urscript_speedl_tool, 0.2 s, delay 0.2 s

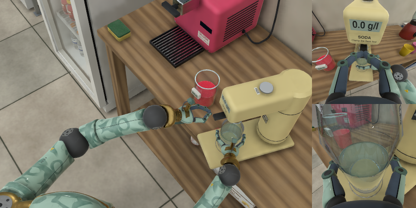R 244 1092 613, 17 23 96, 98 0 -18, 78, tips 0 -44 97, 0 44 97. L 146 909 583, 91 31 28, 30 -1 -96, 0, tips 0 3 96, 0 -5 96. Camera 1179, -1 83 56, 100 1 0

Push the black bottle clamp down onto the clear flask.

speedl(in_tool([0.000, 0.000, 0.000, 0.00, 0.00, 0.00]), a=5) # right
rq_move(51) # right
set_thumb([0.000, 0.013, 0.000]) # right
set_index([0.000, -0.013, 0.001]) # right
speedl(in_tool([-0.002, 0.001, 0.051, 0.00, 0.00, 0.00]), a=5) # left
rq_move(255) # left
set_thumb([0.000, 0.000, 0.000]) # left
set_index([0.000, -0.005, 0.000]) # left
